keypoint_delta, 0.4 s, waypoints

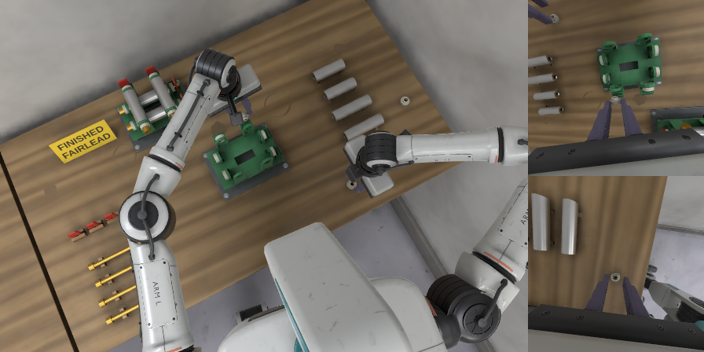R 223 1085 255, 0 100 0, 46 0 -89, 32. L -59 1012 410, 13 99 6, -88 15 -46, 23. Base. Camera 1128, 0 97 24, 100 1 0

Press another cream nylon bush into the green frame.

R500499500499501500499501500 L504515492520497512480503491 B500500500
